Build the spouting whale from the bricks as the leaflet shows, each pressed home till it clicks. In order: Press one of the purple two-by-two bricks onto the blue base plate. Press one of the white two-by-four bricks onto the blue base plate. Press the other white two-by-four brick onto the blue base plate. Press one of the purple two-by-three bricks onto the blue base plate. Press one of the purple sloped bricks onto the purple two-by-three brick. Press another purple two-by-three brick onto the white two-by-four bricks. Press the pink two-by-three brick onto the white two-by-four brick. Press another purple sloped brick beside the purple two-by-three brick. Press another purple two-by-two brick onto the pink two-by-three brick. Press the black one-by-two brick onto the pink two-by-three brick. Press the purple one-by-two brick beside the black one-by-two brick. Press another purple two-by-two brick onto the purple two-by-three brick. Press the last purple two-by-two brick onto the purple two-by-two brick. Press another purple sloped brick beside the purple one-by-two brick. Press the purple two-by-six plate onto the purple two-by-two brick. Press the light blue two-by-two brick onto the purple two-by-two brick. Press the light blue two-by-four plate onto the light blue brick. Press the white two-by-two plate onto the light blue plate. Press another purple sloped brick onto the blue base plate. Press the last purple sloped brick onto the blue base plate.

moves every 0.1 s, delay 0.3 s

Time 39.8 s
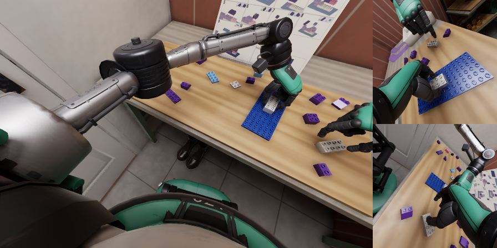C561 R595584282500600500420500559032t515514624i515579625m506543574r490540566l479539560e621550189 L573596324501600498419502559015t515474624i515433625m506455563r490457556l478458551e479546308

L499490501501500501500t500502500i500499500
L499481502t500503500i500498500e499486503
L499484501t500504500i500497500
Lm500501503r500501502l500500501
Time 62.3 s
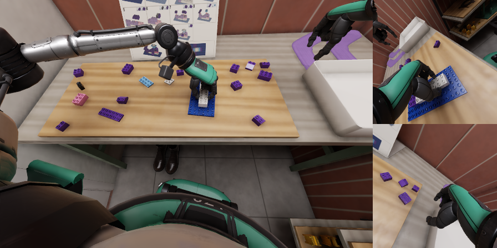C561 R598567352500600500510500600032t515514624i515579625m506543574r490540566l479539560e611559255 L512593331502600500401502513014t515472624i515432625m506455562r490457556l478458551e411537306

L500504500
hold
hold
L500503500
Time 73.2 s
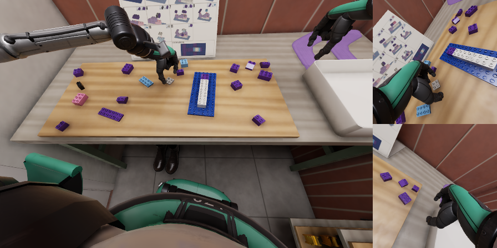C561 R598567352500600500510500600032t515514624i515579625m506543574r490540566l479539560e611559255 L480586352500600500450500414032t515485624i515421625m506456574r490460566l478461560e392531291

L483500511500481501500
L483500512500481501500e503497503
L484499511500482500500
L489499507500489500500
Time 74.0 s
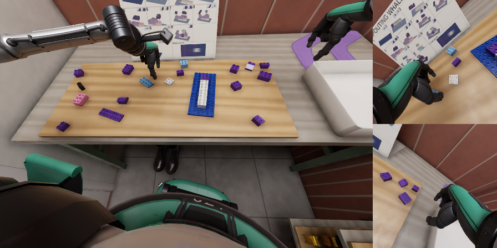C561 R598567352500600500510500600032t515514624i515579625m506543574r490540566l479539560e611559255 L468587360500600500493500400032t515485624i515421625m506456574r490460566l478461560e393531291

L485499509500484501500
L482500511500481500500
L482500511500481500500
L482499512500481500500
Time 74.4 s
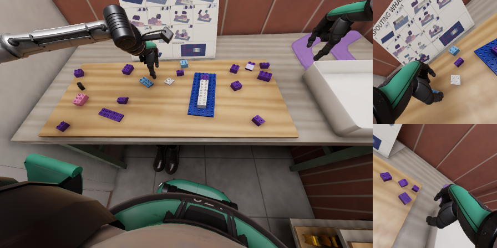C561 R598567352500600500510500600032t515514624i515579625m506543574r490540566l479539560e611559255 L466587361500600500500500400032t515485624i515421625m506456574r490460566l478461560e393531291

L483499512500481500500
L482500511500480500500
L482500511500480501500e508497508
L482500511500481501500
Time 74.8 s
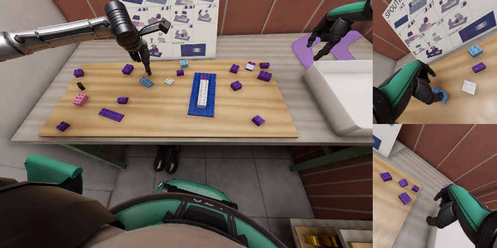C561 R598567352500600500510500600032t515514624i515579625m506543574r490540566l479539560e611559255 L457587366500600500531499405032t515485624i515421625m506456574r490460566l478461560e395532293

L483499512501481500500
L483500511500481500500
L482500511500481500500
L482500512500481501500
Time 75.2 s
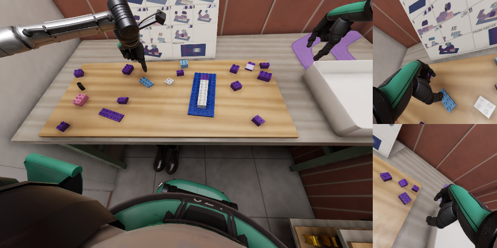C561 R598567352500600500510500600032t515514624i515579625m506543574r490540566l479539560e611559255 L450587371500600500556500417032t515485624i515421625m506456574r490460566l478461560e398531296

L482499512500481501500
L483500511500481500500
L482501511501481500500
L482503511501481501500e511499509
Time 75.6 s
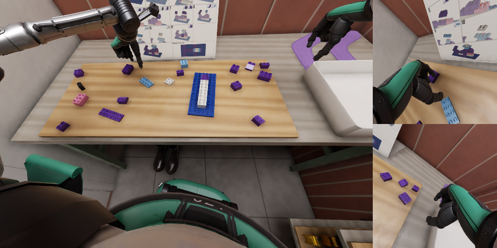C561 R598567352500600500510500600032t515514624i515579625m506543574r490540566l479539560e611559255 L442587376500600500577500436032t515485624i515421625m506456574r490460566l478461560e401532300

L483504511500481501500
L487505509500484500500
L491505506500488500500
L494505503500493500500
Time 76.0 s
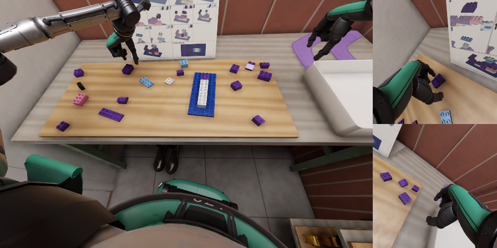C561 R598567352500600500510500600032t515514624i515579625m506543574r490540566l479539560e611559255 L435588380500600500591500459032t515485624i515421625m506456574r490460566l478461560e406532303

L497504501500496500500
L499503501
L500502500
L500501500
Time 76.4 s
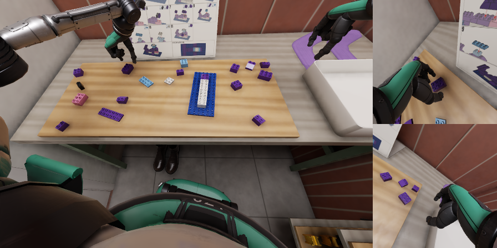C561 R598567352500600500510500600032t515514624i515579625m506543574r490540566l479539560e611559255 L432590382500600500595500470032t515485624i515421625m506456574r490460566l478461560e408533305

hold
hold
L495504498t500494500i500505500
L491509498501499500500
L492515498t500495500i500505500
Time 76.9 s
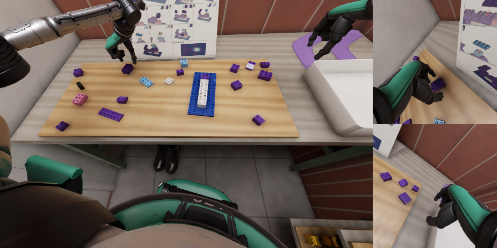C561 R598567352500600500510500600032t515514624i515579625m506543574r490540566l479539560e611559255 L432591382500600500596500471032t515485624i515421625m506456574r490460566l478461560e409533305

L497517499t500496500i500505500
L500512500t500496500i500505500
Lt500496500i500505500
Lt500496500i500505500
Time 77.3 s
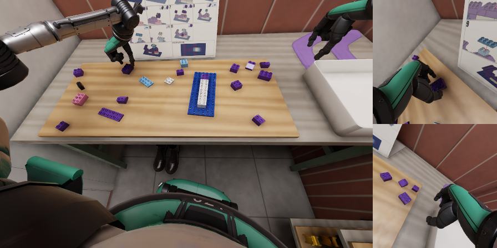C561 R598567352500600500510500600032t515514624i515579625m506543574r490540566l479539560e611559255 L430594382500600500596500472024t515480624i515425625m506456574r490460566l478461560e407534304

Lt500496500i500505500
Lt500499500i500501500
L500499499500501500500t501492498i501509498m500500499r500500499l501500499
L502493499500504500500t501483495i502516495m500500497r500500497l501500497
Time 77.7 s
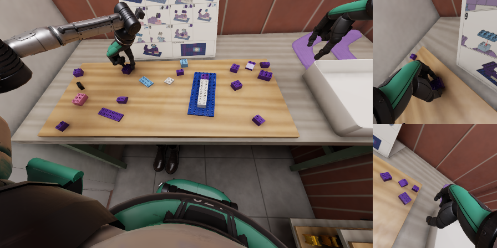C561 R598567352500600500510500600032t515514624i515579625m506543574r490540566l479539560e611559255 L430597382500600501596500472017t515476625i515431626m506456574r490460566l478461560e407535304

L504486499500508500500t502478493i503522493
L508483498500513500500i503521493m500500497r500500497l501500497
L512485496500517500500t502479494i504522493m500500497r500500497
L516488495500519500500m500500497l500500498e490492492
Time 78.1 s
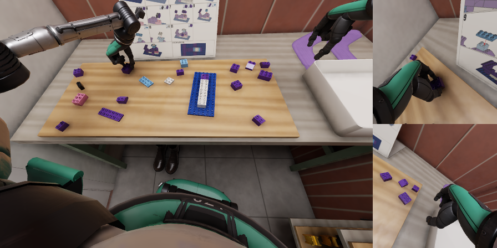C561 R598567352500600500510500600032t515514624i515579625m506543574r490540566l479539560e611559255 L430595381500600501594500467014t515474624i515433625m507456572r491460563l479461557e406535303

L517490495500520500500m500500497r500500497l500500498
L519491495500520500500
L519494494499520500500m500500497r499499497l500499498
L520494494500520500500
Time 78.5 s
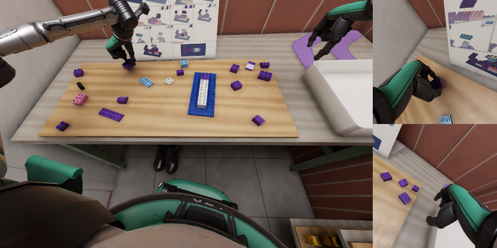C561 R598567352500600500510500600032t515514624i515579625m506543574r490540566l479539560e611559255 L436590380500600501585500447014t515474624i517433625m507456569r491460561l479461555e403533301

L520495494500519500500m500500497l500499498
L520496494500519499500
L520497495500520499500m500499498r500499499l500499499
L520498494500520500500
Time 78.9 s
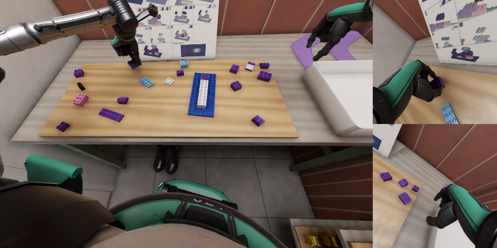C561 R598568352500600500510500600032t515514624i515579625m506543574r490540566l479539560e611559255 L444588378500600501566501425014t515474624i517433625m507456566r490459558l479460553e400532299

L520498494500519500500
L520498494500519500500r500498499l500499499e496496497
L520498494500520500500
L520498494500520500500
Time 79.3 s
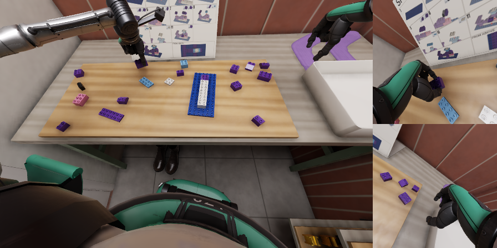C561 R598568352500600500510500600032t515514624i515579625m506543574r490540566l479539560e611559255 L453587376500600500539501408015t515474624i517433625m507455563r490459557l478459551e398532297

L520498495499519499500
L520500494499519499500
L520500494500519500500
L520500494500520500500t503478494
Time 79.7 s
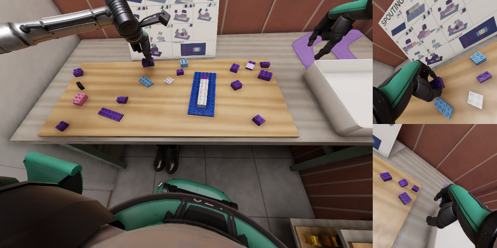C561 R598567352500600500510500600032t515514624i515579625m506543574r490540566l479539560e611559255 L461585373500600500512500401015t515474624i517433625m507455563r490457556l478458550e397530296

L519499495500518499500
L511499497500512499500
L504500498
hold
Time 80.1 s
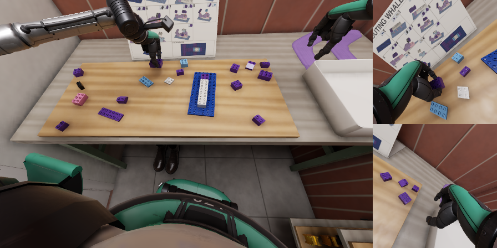C561 R598567352500600500510500600032t515514624i515579625m506543574r490540566l479539560e611559255 L469586371500600500487500401015t516474624i517433625m507455563r490457556l478458550e397531296

hold
L508499498500507500500
L516499496500515500500
L520500494500520500500
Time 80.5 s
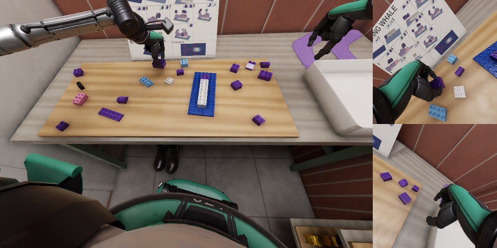C561 R598567352500600500510500600032t515514624i515579625m506543574r490540566l479539560e611559255 L471586371500600500480500402015t516474624i517433625m507455563r490457556l478458550e397531296

L520500494500520500500e506497505
L521500494500520500500
L521499494500520500500
L520500494500519500500
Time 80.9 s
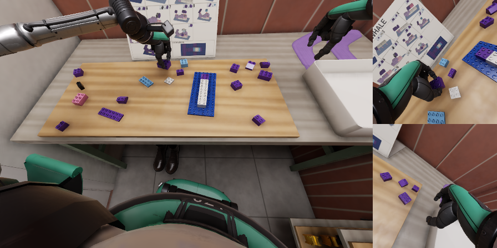C561 R598567352500600500510500600032t515514624i515579625m506543574r490540566l479539560e611559255 L477586369500600500460500408015t516474624i517433625m507455563r490457556l478458550e398531297

L520499494500519499500
L520500495500519499500
L520500494500520500500
L520499494500520500500
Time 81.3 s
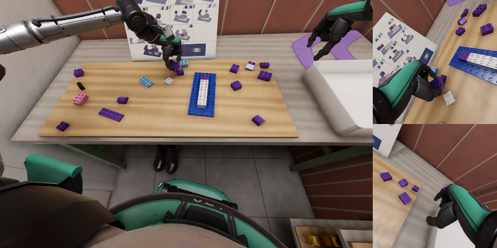C561 R598567352500600500510500600032t515514624i515579625m506543574r490540566l479539560e611559255 L487586367500600500433500426015t516474624i517433625m507455563r490457556l478458550e402531300

L520499494500520500500
L520500494500519500500
L520499495500519500500t504478493
L520500494500520500500e517501510
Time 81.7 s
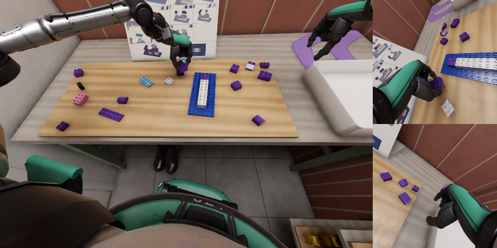C561 R598567352500600500510500600032t515514624i515579625m506543574r490540566l479539560e611559255 L494586365500600500417500444015t516474624i517433625m507455563r490457556l478458550e405532303

L520500494500520499500
L520499494500519499500
L520500494500519500500
L520500495500520500500
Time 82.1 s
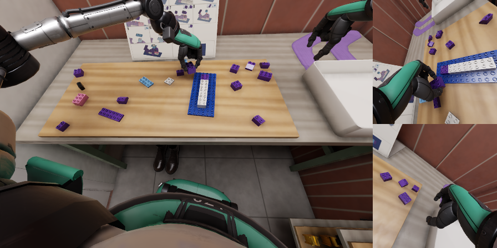C561 R598567352500600500510500600032t515514624i515579625m506543574r490540566l479539560e611559255 L503586362500600500405500470015t518474624i517433625m507455563r490457556l478458550e412534307

L520500495500519500500
L517500495500516500500t501479493
L513500496500512500500
L507502498500507500500
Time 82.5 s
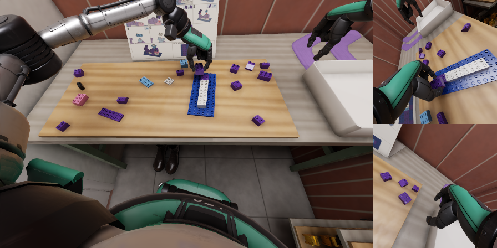C561 R598567352500600500510500600032t515514624i515579625m506543574r490540566l479539560e611559255 L511586360500600500400500498014t518474624i517433625m507455563r490457556l478458550e420536311

L504503499500504500500
L501503499
L500503499
hold
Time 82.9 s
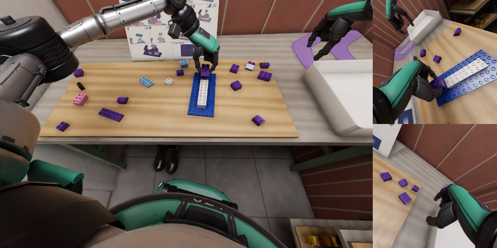C561 R598567352500600500510500600032t515514624i515579625m506543574r490540566l479539560e611559255 L516587359500600500401500514015t518474624i517433625m507455563r490457556l478458550e428538313

L500502500
hold
hold
hold
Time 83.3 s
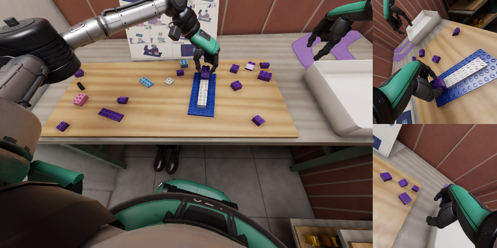C561 R598567352500600500510500600032t515514624i515579625m506543574r490540566l479539560e611559255 L516588359500600500401500514015t518474624i517433625m507455563r490457556l478458550e428538313

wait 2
L499501500503501499500
L499503501505502497500
L499504500
L499503500t500479494
L500504500
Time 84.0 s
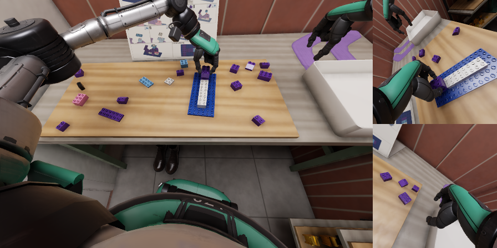C561 R598567352500600500510500600032t515514624i515579625m506543574r490540566l479539560e611559255 L516589359501600502401500515015t517474624i517433625m507455563r490457556l478458550e427539313

L500504500
L500504500
hold
L500503500
